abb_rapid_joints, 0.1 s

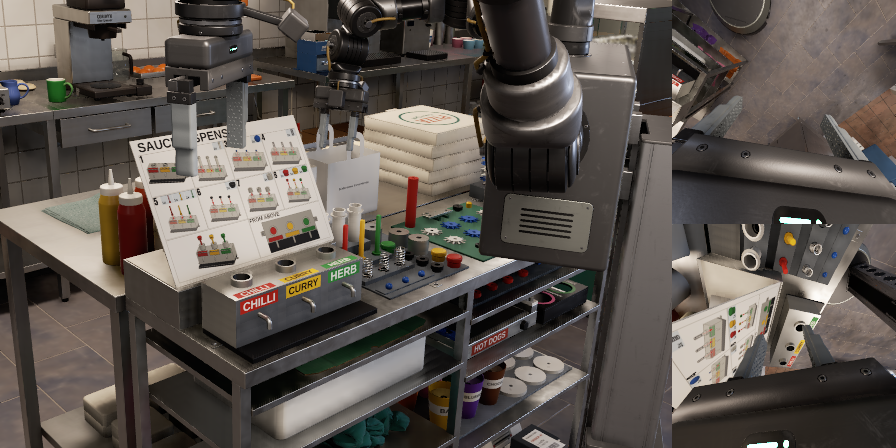R joints 121 53 -125 97 -68 29 45, 518 -389 306, 0 27 -96, -100 2 0, 51. L joints -6 142 9 102 -74 50 117, 386 500 523, 0 0 -100, 0 100 0, 110. Torso joints 920. Base. Camera 23 1252 746, 27 -90 -34, -95 -30 3
T_ROB_R: MoveAbsJ [121.4,53.3,-125.0,96.8,-67.6,28.6,45.0], vmax, fine, tool0;
T_ROB_R: g_MoveTo 51.0;
T_ROB_L: MoveAbsJ [-5.5,142.2,8.8,102.5,-74.5,50.2,116.8], vmax, fine, tool0;
T_ROB_L: g_MoveTo 110.0;
Set_torso [920.2];
Set_base [0.0,0.0,0.0];

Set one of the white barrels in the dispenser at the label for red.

T_ROB_R: MoveAbsJ [115.8,56.2,-123.8,89.5,-64.3,23.8,56.5], vmax, fine, tool0;
T_ROB_L: MoveAbsJ [-5.6,142.2,8.8,102.3,-74.5,50.2,116.7], vmax, fine, tool0;
